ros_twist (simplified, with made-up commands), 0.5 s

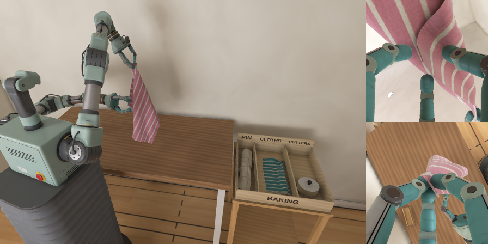R 519 -174 1467, 9 -51 -86, -62 65 -45, 0, tips 0 -4 148, 10 8 148, -5 5 148. L 500 -122 1240, 8 -100 -4, 100 9 0, 41, tips 0 29 147, 25 -14 147, -25 -14 147. Base. Camera -457 -853 1880, 77 32 -55, 38 -93 -2

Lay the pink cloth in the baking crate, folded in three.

right_twist: {linear: {x: 0.000, y: 0.000, z: 0.000}, angular: {x: 0.00, y: 0.00, z: 0.00}}
right_gripper: {position: 0.016}
right_thumb: {thumb_x: 0.000, thumb_y: 0.000, thumb_z: 0.000}
right_index: {index_x: 0.000, index_y: 0.000, index_z: 0.000}
right_middle: {middle_x: 0.000, middle_y: 0.000, middle_z: 0.000}
left_twist: {linear: {x: 0.000, y: 0.000, z: 0.000}, angular: {x: 0.00, y: 0.00, z: 0.00}}
left_gripper: {position: 0.021}
left_thumb: {thumb_x: 0.000, thumb_y: -0.019, thumb_z: 0.000}
left_index: {index_x: -0.020, index_y: 0.012, index_z: 0.001}
left_middle: {middle_x: 0.018, middle_y: 0.011, middle_z: 0.000}
cmd_vel: {linear: {x: 0.000, y: 0.000}, angular: {z: 0.000}}
